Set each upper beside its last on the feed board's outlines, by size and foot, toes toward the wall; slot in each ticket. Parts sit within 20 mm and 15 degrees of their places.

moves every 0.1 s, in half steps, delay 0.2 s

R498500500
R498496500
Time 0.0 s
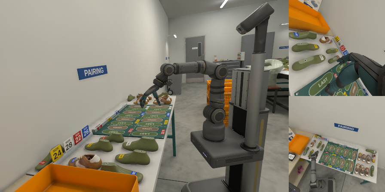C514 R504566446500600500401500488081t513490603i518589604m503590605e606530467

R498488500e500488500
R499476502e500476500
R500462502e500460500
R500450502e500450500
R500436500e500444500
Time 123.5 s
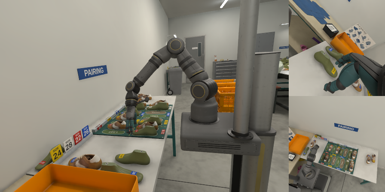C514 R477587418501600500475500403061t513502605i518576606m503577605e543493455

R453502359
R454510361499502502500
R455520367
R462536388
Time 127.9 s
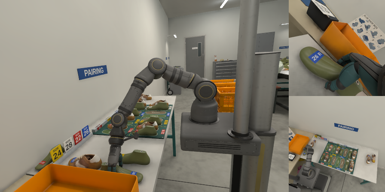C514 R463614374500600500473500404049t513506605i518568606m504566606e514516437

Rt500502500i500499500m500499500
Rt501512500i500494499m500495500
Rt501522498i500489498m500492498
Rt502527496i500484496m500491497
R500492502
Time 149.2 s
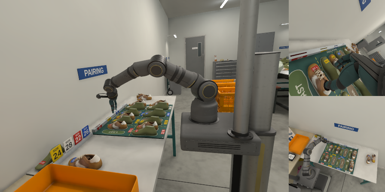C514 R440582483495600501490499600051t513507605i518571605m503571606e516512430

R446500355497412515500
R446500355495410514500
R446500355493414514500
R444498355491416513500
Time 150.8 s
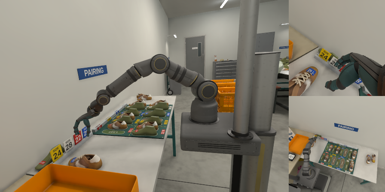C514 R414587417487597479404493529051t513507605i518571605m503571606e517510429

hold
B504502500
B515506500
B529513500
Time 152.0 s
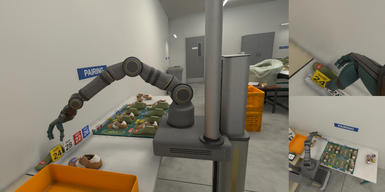C514 R383587412487597478404494529051t513507605i518571605m503571606e487510424

hold
hold
hold
hold
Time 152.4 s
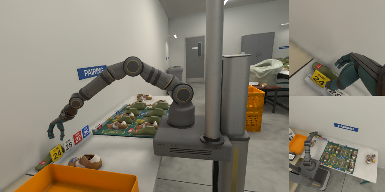C514 R384587412487597478405493529051t513507605i518571605m503571606e486510424

R495502503
R487508507
R474518511
R461528516500498500500
R451542520
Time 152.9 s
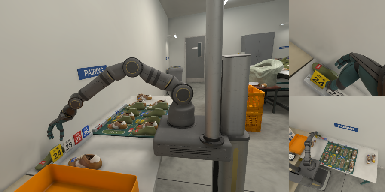C514 R383587413487597478404494529051t513507605i518571605m503571606e486511425

R446554523500498500500
R451566520500498500500
R461574518
R476576510
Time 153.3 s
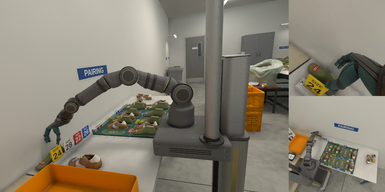C514 R375594415488597478404494528051t513507605i518571605m503571606e481521427

R487574505
R496566501
R499554502
R499540502
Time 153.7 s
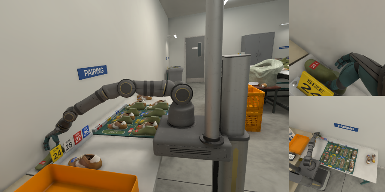C514 R371606417488597478404494527050t513507605i518571605m503570606e476536428

R500526502m500502499
R500514502
hold
hold
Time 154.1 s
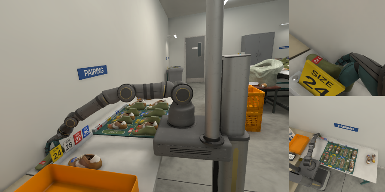C514 R371613417487597479404493528050t513507605i518571605m503569605e476541427

Rm500503500
hold
Rm500504500
Rt500505500i500495500m500496500
hold
Rt500505500i500495500m500495500
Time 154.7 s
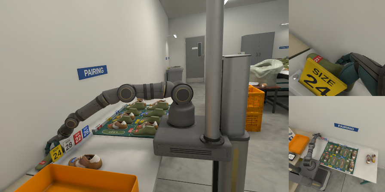C514 R371613417487597479404493528050t513508605i518570605m503570605e476542427

Rt500504500i500495500m500495500
Rt500499500i500495500m500495500
Rt500499500i500499500m500501500
Rt500510499i500495499m500499500
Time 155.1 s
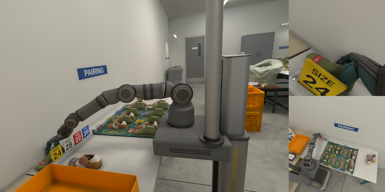C514 R371613417487597478404494528040t513512605i518564605m503564605e476542427

Rt501521496i499490498m500495499
Rt502527494i499486497m500492498
Rt502524494i499485497
R500492502t502525494i500483496m500490498
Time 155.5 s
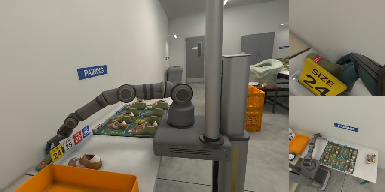C514 R371613417488597478404494527037t513514604i518563605m503564605e476542427

R500482502
R500456502
R500426502
R511402510500504500500
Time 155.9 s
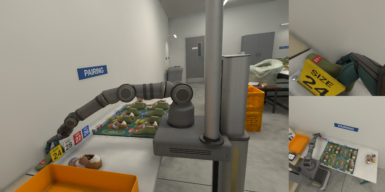C514 R371612417488597478404494527036t513514605i518563605m503563605e476541427

R528392524500510500500
R554402544500522500500
R582420566500540498500
R605446584500556498500
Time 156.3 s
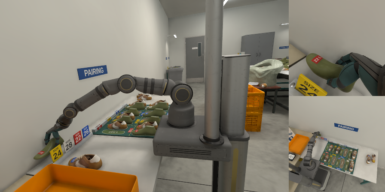C514 R373598419487597479405494530036t513514605i518562605m503563605e477530428

R620468596500572498500
R624482602500582498500
R624490602500590500500
R619492601502592500500
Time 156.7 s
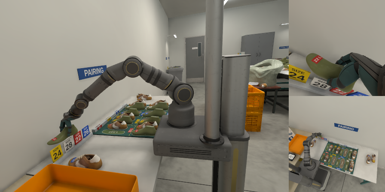C514 R389590431482597483418495557036t513514605i518562605m503563605e487510421

R618492597502594500500
R618492597502594500500
R618494597502594500500
R620498596502590500500
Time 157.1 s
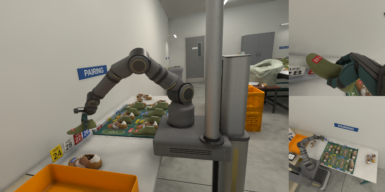C514 R408589447477597493455495589036t513514605i518562605m503563605e495504407

R620500596502584500500
R613504592503572497500e501502496
R600510583501558498500
R578516565501540498500
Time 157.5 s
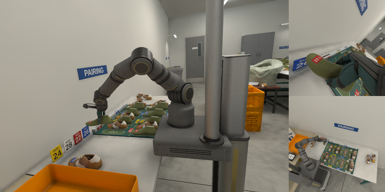C514 R427589462476597505502495600036t513514605i518562605m503563605e498505400

R554520544502524500500
R531516527502514500500
R515510513
hold
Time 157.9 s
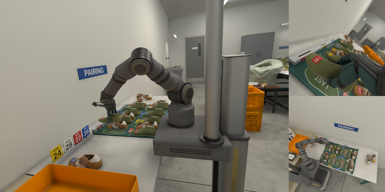C514 R439592472479597511524495597036t513514605i518562605m503563605e497505401

hold
hold
R500508500
R502522500
R502544501502502500500
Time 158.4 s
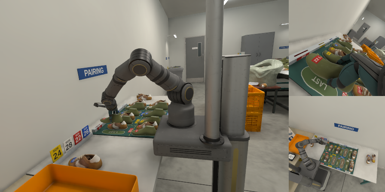C514 R440593473479597512526494596036t513514605i518562605m503563605e496506401

R504562501
R502570501
R502570500
R502560501
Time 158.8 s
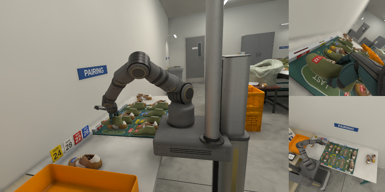C514 R440598473479597512526493596036t513514605i518562605m503563605e494510400

R500550500t503526493m501491497
R500534502
R500524502
hold
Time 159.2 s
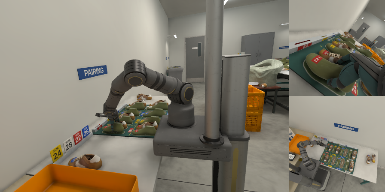C514 R441609473479597513527493596036t513514605i518562605m503563605e490516399

hold
R500500500
hold
hold
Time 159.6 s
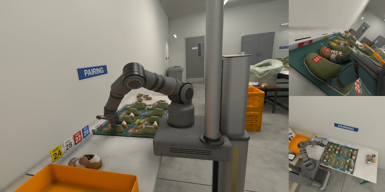C514 R441612473479597513527493596036t513514605i518563605m504563605e488519399

Rt501513498i499491499m500495499
Rt499500500i500499500m500499500
R500498500t500499500i500501500m500501500
R500496500t500499500i500501500m500502500
R500488502t500499500i500502500m500502500
R500476502t500498500i500502500m500503500
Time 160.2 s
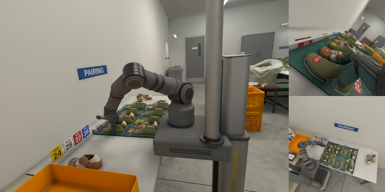C514 R441612473479597513527493596039t513512605i518564606m504564606e488518399

R500450502t500493500i500508500m500508500
R500424498t500488500i500513500m500512500
R494402483t500485500i500516500m500516500
R489396462
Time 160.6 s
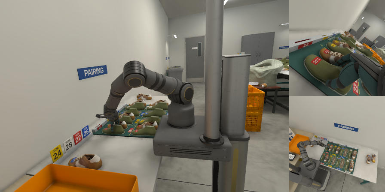C514 R441609473479597513527493596046t513510605i518568606m504569606e490516399

R482408428498500500500i499506499
R476430401
R470454378496498501500
R466474368
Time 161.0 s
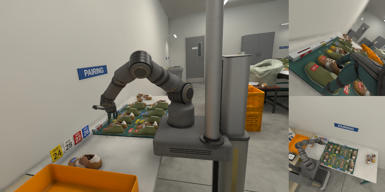C514 R439593468479597512527493596076t513495605i518584606m504584606e497507397

R466488362496498501500m499500500
R466496360496498501500
R466498360494498501500
R466500360
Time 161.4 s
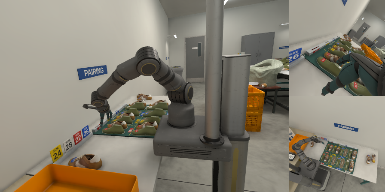C514 R434587448478597511526495596077t513495605i517584605m504584606e504506391

R466502360494498501500
R466506360
R465514364496498501500
R469528372496498501500
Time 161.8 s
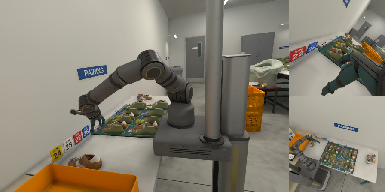C514 R428587425478597508525497597077t513495605i517584605m503584606e505509386

R474544393
R481556420
R488554451
R494544475
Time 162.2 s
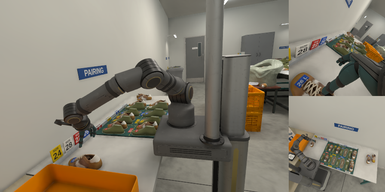C514 R423591404477597507524499597077t513495605i517584605m503584606e503517381

R498526490
hold
hold
hold
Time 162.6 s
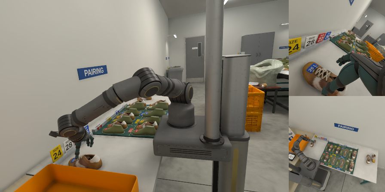C514 R422598397477597506524499597077t513495605i517584605m503584606e500524380

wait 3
R499500504
hold
hold
R501506504
R500514502498500500500
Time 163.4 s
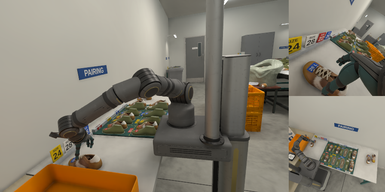C514 R422599397477597506524500597077t513495605i517584605m503584606e500524380

R500528502
R500542502
R500550502
R500552502
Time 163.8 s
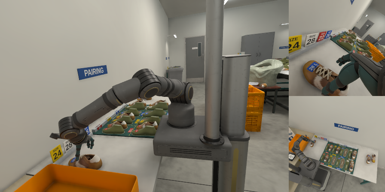C514 R422601397477597506524500597077t513495605i517584605m503584606e500525380

R500546502
R500538502
R500526502
R500518502
